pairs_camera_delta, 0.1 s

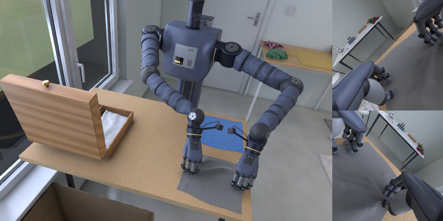R 115 246 942, -9 83 55, -4 55 -84, 8, tips 16 34 124, 21 57 125, 4 57 125, -12 52 122, -28 54 109. L 283 289 908, -11 83 54, 45 -45 77, 18, tips 15 -30 124, 21 -63 125, 4 -64 126, -12 -64 122, -27 -65 110. Base. Camera 1569, 9 -81 -58

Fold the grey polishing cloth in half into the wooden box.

R: position x=-1 y=+2 z=+1 rotation rx=+0.1 ry=+0.0 rz=+0.1 grip=-8 thumb thumb_x=+0 thumb_y=+6 thumb_z=-2 index index_x=+0 index_y=-5 index_z=-2 middle middle_x=+0 middle_y=-3 middle_z=-1 ring ring_x=+0 ring_y=+0 ring_z=+0 little little_x=+0 little_y=+0 little_z=+0 | L: position x=+1 y=+1 z=+0 rotation rx=+0.6 ry=-0.1 rz=-0.2 grip=+19 thumb thumb_x=+0 thumb_y=+16 thumb_z=+1 index index_x=+0 index_y=-10 index_z=+0 middle middle_x=+0 middle_y=-9 middle_z=+0 ring ring_x=+0 ring_y=-7 ring_z=+0 little little_x=+0 little_y=-9 little_z=+0 | base forward=+0 left=+0 turn_left=+0.0
